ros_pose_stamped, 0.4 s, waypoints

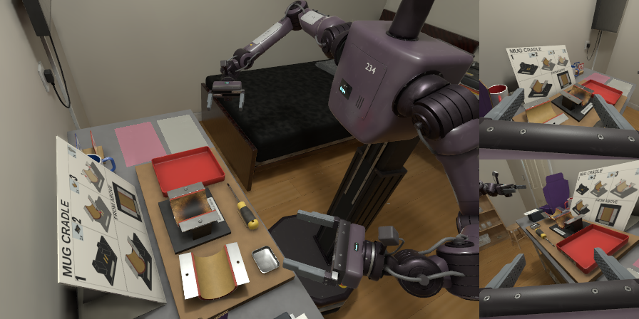R 447 -271 186, 30 92 -26, 93 -34 -13, 110. L 440 353 264, 80 -59 -14, -59 -81 0, 110. Base. Camera 661 604 735, -24 -71 -67, -96 25 8
right_pose: {position: {x: 0.4475, y: -0.2711, z: 0.1862}, orientation: {x: -0.671, y: -0.422, z: -0.468, w: 0.390}}
right_gripper: {position: 0.1100}
left_pose: {position: {x: 0.4404, y: 0.3526, z: 0.2643}, orientation: {x: 0.716, y: -0.235, z: 0.624, w: 0.204}}
left_gripper: {position: 0.1100}
base: {forward: 0.0000, left: 0.0000, turn_left: 0.000}

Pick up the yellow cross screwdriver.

right_pose: {position: {x: 0.4440, y: -0.2715, z: 0.1876}, orientation: {x: -0.671, y: -0.422, z: -0.468, w: 0.390}}
left_pose: {position: {x: 0.4379, y: 0.3523, z: 0.2659}, orientation: {x: 0.716, y: -0.235, z: 0.624, w: 0.204}}
base: {forward: 0.0108, left: -0.0017, turn_left: 0.021}
